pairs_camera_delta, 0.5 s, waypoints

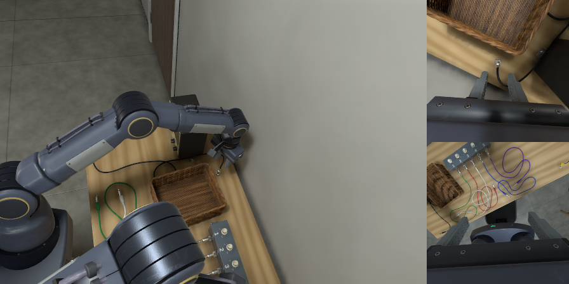R -84 226 452, -15 57 81, -9 81 -58, 110. L 33 67 1073, -15 56 81, -68 -66 33, 36. Base. Camera 1791, 15 -56 -81

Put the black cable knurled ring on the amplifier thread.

R: position x=-1 y=+0 z=-1 | L: position x=-14 y=+51 z=+72 | base forward=+0 left=+0 turn_left=+0.0
